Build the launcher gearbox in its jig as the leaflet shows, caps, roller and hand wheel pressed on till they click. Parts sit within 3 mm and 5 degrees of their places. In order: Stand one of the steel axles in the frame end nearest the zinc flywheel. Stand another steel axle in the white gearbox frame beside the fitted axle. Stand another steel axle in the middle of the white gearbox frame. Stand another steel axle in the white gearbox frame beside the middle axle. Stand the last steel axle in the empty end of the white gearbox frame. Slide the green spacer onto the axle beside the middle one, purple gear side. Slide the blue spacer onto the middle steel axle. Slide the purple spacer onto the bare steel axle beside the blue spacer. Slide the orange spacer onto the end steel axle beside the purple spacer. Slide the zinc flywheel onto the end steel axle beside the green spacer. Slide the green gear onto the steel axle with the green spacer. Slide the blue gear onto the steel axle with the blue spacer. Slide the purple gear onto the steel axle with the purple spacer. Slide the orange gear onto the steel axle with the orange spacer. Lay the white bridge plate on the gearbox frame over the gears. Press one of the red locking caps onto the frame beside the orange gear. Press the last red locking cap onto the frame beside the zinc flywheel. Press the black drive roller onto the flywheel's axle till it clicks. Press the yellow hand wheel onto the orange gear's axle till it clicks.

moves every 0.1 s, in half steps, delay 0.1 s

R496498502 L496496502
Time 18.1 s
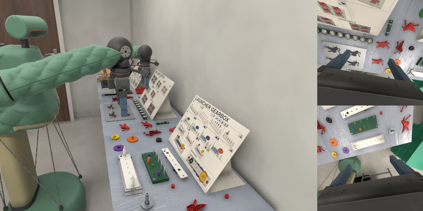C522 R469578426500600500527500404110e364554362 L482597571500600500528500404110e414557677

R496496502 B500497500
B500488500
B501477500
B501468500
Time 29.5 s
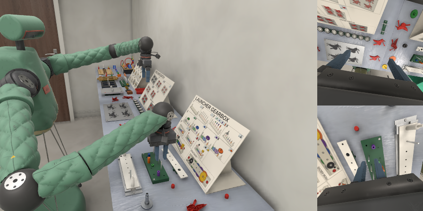C522 R508638433499600500405499469024e410610358 L483584566500600500528500404110e411552668

R496498502
hold
hold
hold
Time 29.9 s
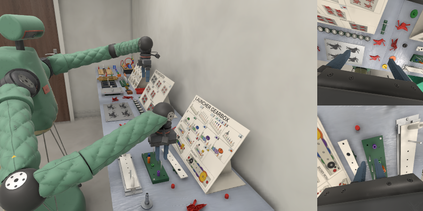C522 R509638433500600500405500469024e410610358 L483584566500600500528500404110e411552668

R497498499
hold
hold
R498496501
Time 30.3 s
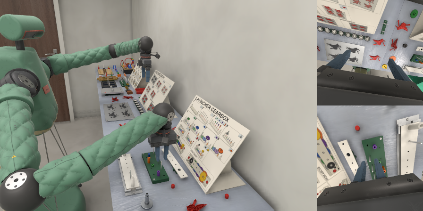C522 R509638433500600500405500469024e410610358 L483584566500600500528500404110e411552668

hold
R498500501
R498514501
R498526501
R498522501
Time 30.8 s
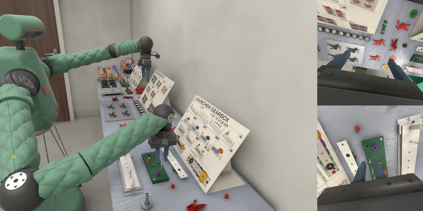C522 R509641433500600500405500469024e410610358 L483584566500600500528500404110e411552668

R498512501
hold
hold
R496496502500500500476
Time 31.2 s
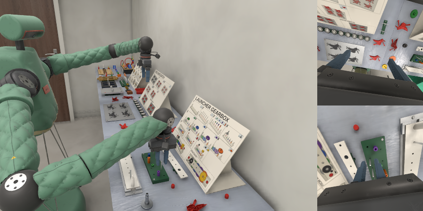C522 R509644433500600500405500469024e409611358 L483584566500600500528500404110e411552668

hold
R498496501
hold
hold
hold
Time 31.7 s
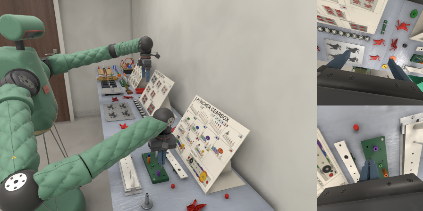C522 R509644433500600500405500469003e409611358 L483584566500600500528500404110e411552668

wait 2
R498480501
R493466499
R474462496
R448468493
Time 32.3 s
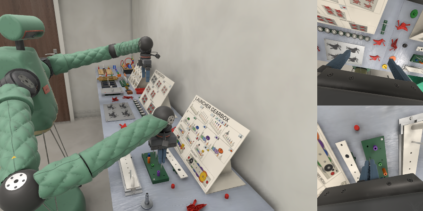C522 R509641433500600500405500469003e410610358 L483584566500600500528500404110e411552668

R418476485
R396482480
R391492478502500499500
R394500480
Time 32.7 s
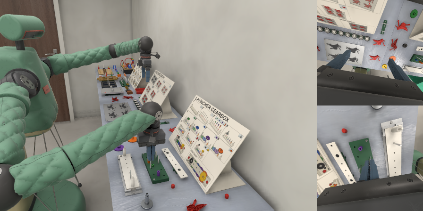C522 R494636430500600499405500470003e398597348 L483584566500600500527500404110e411552668

R411508484
R433514489
R462514493
R483506497
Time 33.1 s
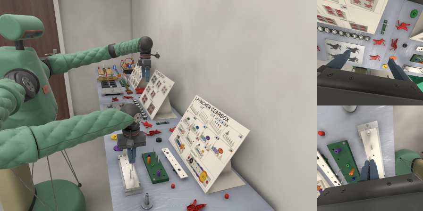C522 R476638426501600500405501469003e384571340 L483584566500600500528500404110e411552668

hold
hold
R496498500
R496500500
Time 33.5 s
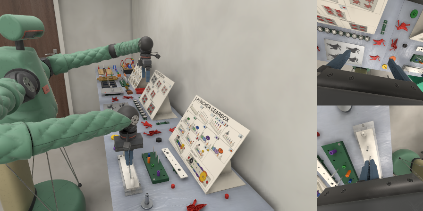C522 R474640426500600500405500469003e382567340 L483584566500600500528500404110e411552668

R496506500
R496510502
R498512501
R497516499498500501500
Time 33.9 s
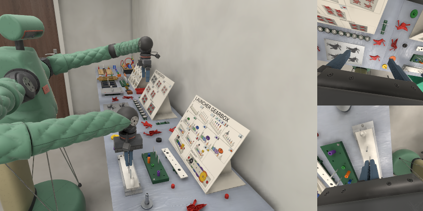C522 R474641426500600500405501469003e382567340 L483584566500600500528500404110e411552668

R497510499
hold
hold
R496498502499500498514
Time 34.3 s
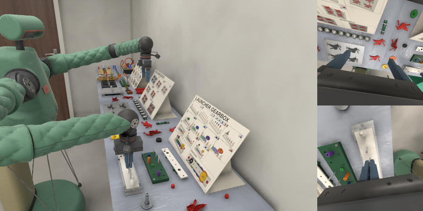C522 R474643425500600500405500469003e383568340 L483584566500600500528500404110e411552668

hold
R496498502500500500500
hold
R498492501500500500507
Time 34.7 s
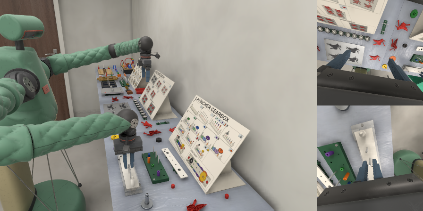C522 R474643426501600500405500469017e383568340 L483584566500600500528500404110e411552668

R503476503
R510458508
R533450520
R559450532
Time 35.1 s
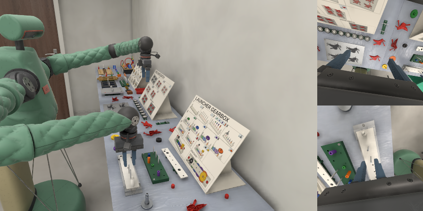C522 R475640426500600500405500469024e383570340 L483584566500600500528500404110e411552668

R576468540
R579486543
R583500547
R584510549
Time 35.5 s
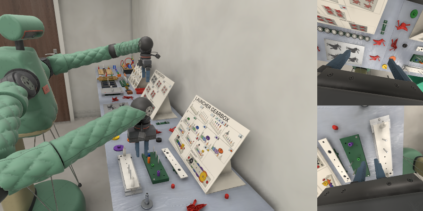C522 R489633433500600500405500469024e398598348 L483584566500600500528500404110e411552667

R569518541e576566564
R548524528e551524540
R526516514e529504520
hold
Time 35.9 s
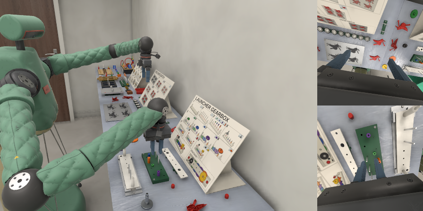C522 R504637441500600500405500470024e412611360 L483584566500600500527500404110e411552668

hold
hold
hold
R498516501
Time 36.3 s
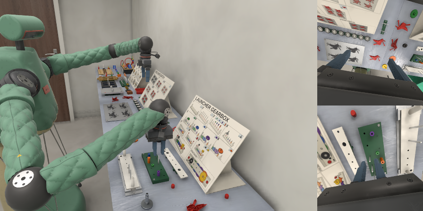C522 R505638442500600500405500469024e413610360 L483584566500600500528500404110e411552668

R498530501
R498528501
R498514501
hold
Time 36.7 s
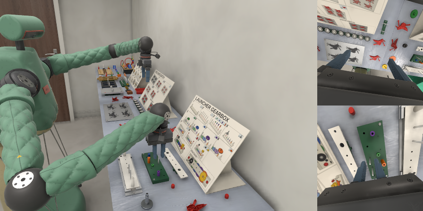C522 R506643442500600500405500469024e412611360 L483584566500600500528500404110e411552668

hold
R498496501500502500476
R498496501
R498496501500500500500
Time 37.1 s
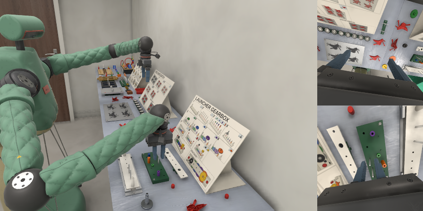C522 R506644442500600500405500470024e412611360 L483584566500600500528500404110e411552668

hold
hold
hold
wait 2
R496480502
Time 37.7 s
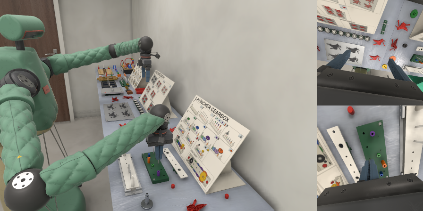C522 R506644442500600500405500470003e412611360 L483584566500600500528500404110e411552668

R494466501
R474454496
R447454489
R416462481
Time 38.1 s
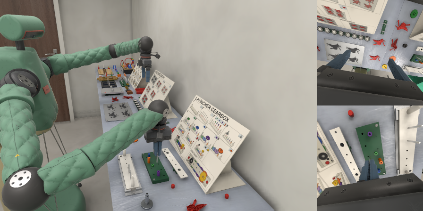C522 R503638442500600499405500470003e412609359 L483584566500600500528500404110e411552668

R394478476
R384494472501500502500
R387508475
R412522481
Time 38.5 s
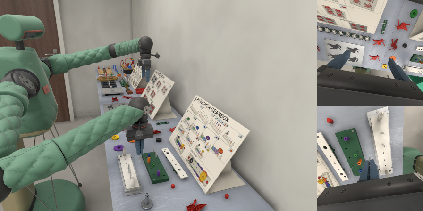C522 R482635436500600499405500470003e397593347 L483584566500600500528500404110e411552668

R442528489
R471520494
hold
R496498500
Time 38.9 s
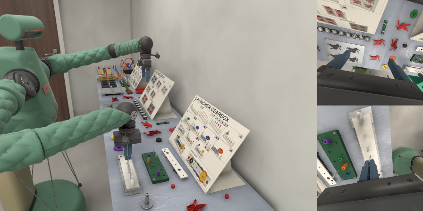C522 R472639434500600500405500470003e387577341 L483584566500600500528500404110e411552668

hold
hold
hold
hold
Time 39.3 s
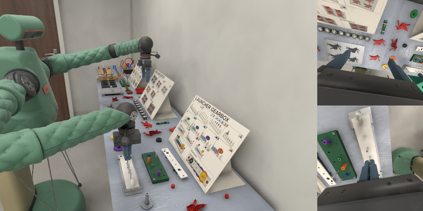C522 R471639434500600500405500470003e386577341 L483584566500600500528500404110e411552668

hold
R498496501
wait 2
R498498501
R498502501
R498506501
R496510502
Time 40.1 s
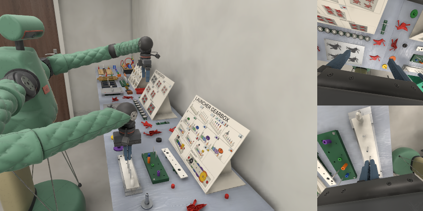C522 R472640434500600500405500470003e386577341 L483584566500600500528500404110e411552668

R496512502
R496516502
hold
R498516501
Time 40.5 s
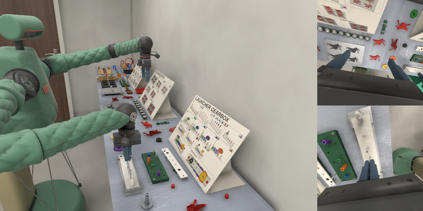C522 R472641434500600499405500470003e387577341 L483584566500600500528500404110e411552667

hold
hold
hold
hold
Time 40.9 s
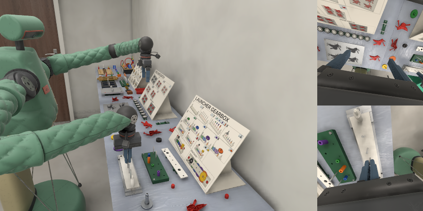C522 R472643434500600500405500470003e387578341 L483584566500600500528500404110e411552667

hold
hold
hold
hold
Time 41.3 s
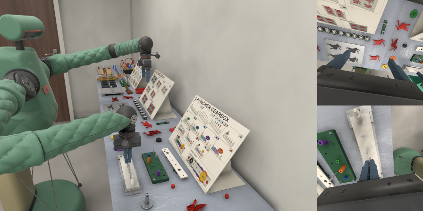C522 R472643434500600500405500470003e387578341 L483584566500600500528500404110e411552668

R498496501499500498514
hold
hold
hold
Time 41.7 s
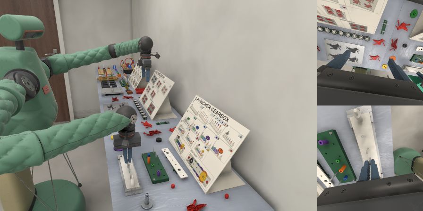C522 R472643434500600500405500470016e387577341 L483584566500600500528500404110e411552668

R496496502500500500507
R501482502
R507462506
R529450520
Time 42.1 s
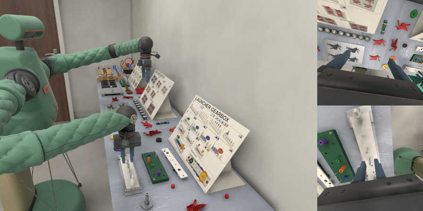C522 R472642434500600500405500470024e387578341 L483584566500600500528500404110e411552668

R553450535
R576466546
R588480552
R589500554
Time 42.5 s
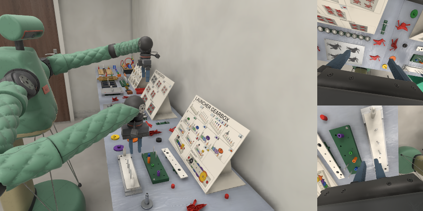C522 R482633440500600500405500470024e398595348 L483584566500600500528500404110e411552668

R583512552
R568520543e570550560
R547524531e549516539
R522514514e526498519
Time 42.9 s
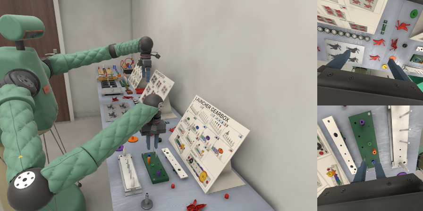C522 R499636450499600500405499470024e415611362 L483584566500600500527500404110e411552668

hold
R498498501
hold
hold
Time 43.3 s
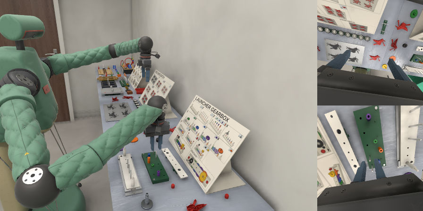C522 R502638452500600500405500470024e417610363 L483584566500600500528500404110e411552668

hold
R498512501
R500528500
R497528499
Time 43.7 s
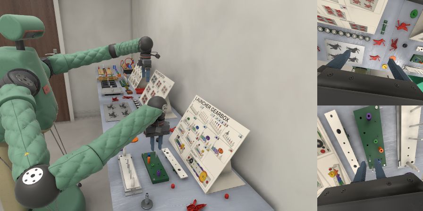C522 R503639452500600500405500470024e417610363 L483584566500600500528500404110e411552668

R498514501
R498504501
hold
hold
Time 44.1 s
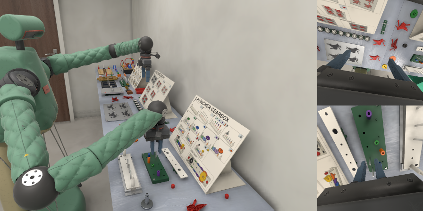C522 R503644452500600500405500470024e416612363 L483584566500600500528500404110e411552668

R496496502500500500476
hold
hold
hold
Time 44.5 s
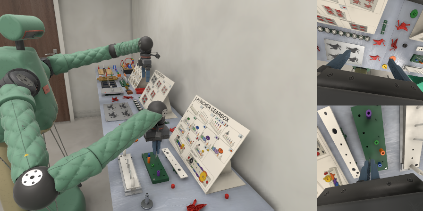C522 R503644452500600500405500470003e416612363 L483584566500600500528500404110e411552668

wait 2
R498480501
R495466498
R475462494
R450468488
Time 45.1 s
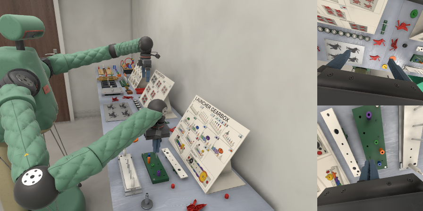C522 R503641452500600500405500470003e417611363 L483584566500600500528500404110e411552668

R419474478
R399482472
R388492468
R389500470
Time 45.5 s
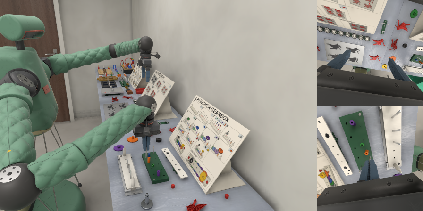C522 R488636447501600499405500470003e406601353 L483584566500600500527500404110e411552668

R412510477
R440516484
R468514493
hold
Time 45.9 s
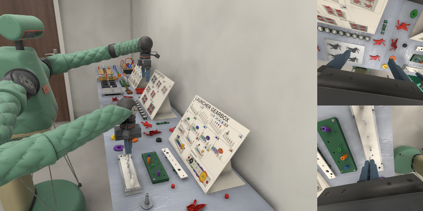C522 R470638442500600500405500470003e392585344 L483584566500600500528500404110e411552668

hold
hold
R498498501
R498500501
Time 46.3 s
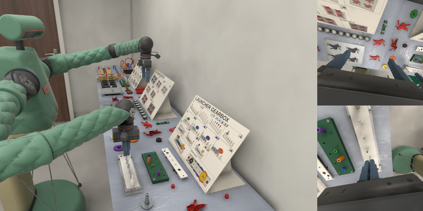C522 R469639442500600500405500470003e391583343 L483584566500600500528500404110e411552667

R498506501
R498510501
R498514501
R497512499
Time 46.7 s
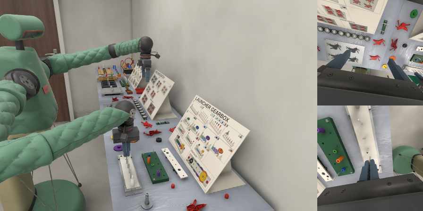C522 R469641442500600500405500470003e391583343 L483584566500600500528500404110e411552668

R496506500
hold
hold
hold
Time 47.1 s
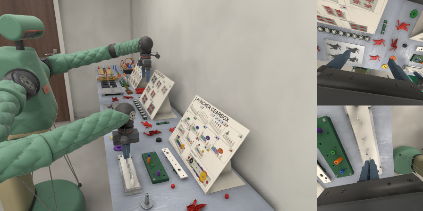C522 R469643442500600500405500470003e390583343 L483584566500600500528500404110e411552668

hold
hold
hold
R498498501500498500514
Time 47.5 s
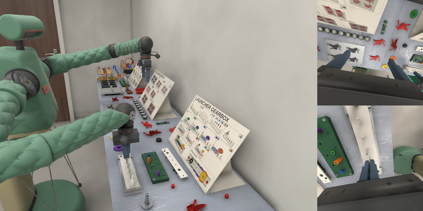C522 R469643442500600500405500470003e390583343 L483584566500600500528500404110e411552668

hold
hold
hold
R498494501500500500507
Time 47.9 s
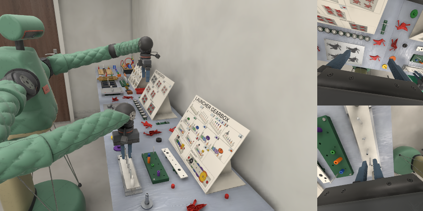C522 R469643442500600500405500469017e390584343 L483584566500600500528500404110e411552668

R502478504
R509460509
R531450523
R558450539
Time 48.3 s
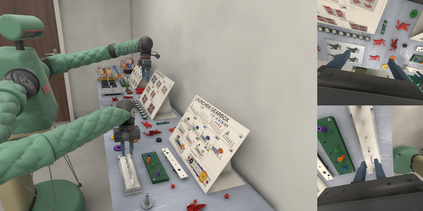C522 R471638443500600500405500469024e392585343 L483584566500600500528500404110e411552668

R576466551
R585484556
R587502559
R581512555e584560573
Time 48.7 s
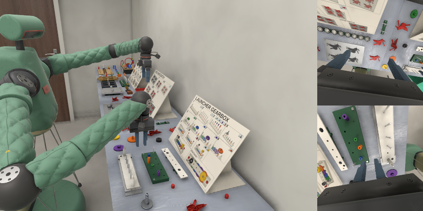C522 R487633453499600500405499469024e408603355 L483584566500600500528500404110e411552667

R562520544e564522552
R542522529
R517514514
R504506505
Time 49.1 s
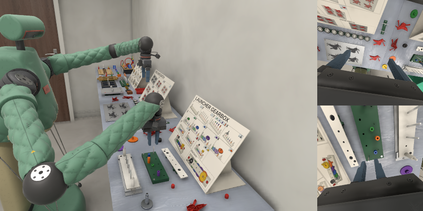C522 R499638461499600500405499469024e421610366 L483584566500600500527500404110e411552667

hold
hold
R498498501
R498514501
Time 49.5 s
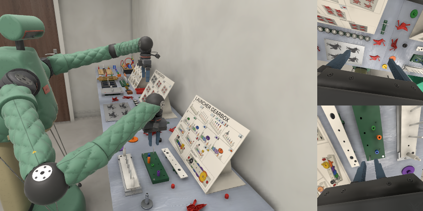C522 R500638462500600500405500469024e422611366 L483584566500600500528500404110e411552668

R498528501499502498500
R497526499
R496512502
R496502502
